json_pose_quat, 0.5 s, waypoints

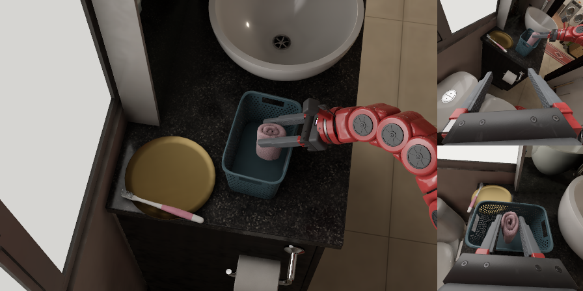R 585 -482 145, 80 -8 -59, -10 -99 0, 36. L 617 -16 261, 15 -81 -57, -79 -44 41, 80. Camera 558 140 1344, 9 -43 -90, -99 -17 -2
{"right": {"position": [0.585, -0.482, 0.145], "rotation": [0.023, 0.891, -0.046, 0.451], "gripper": 0.036}, "left": {"position": [0.617, -0.016, 0.261], "rotation": [0.378, 0.806, -0.367, 0.267], "gripper": 0.080}}

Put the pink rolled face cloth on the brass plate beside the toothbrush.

{"right": {"position": [0.644, -0.453, 0.243], "rotation": [0.025, 0.887, -0.050, 0.458], "gripper": 0.033}, "left": {"position": [0.617, -0.015, 0.261], "rotation": [0.378, 0.806, -0.367, 0.268]}}
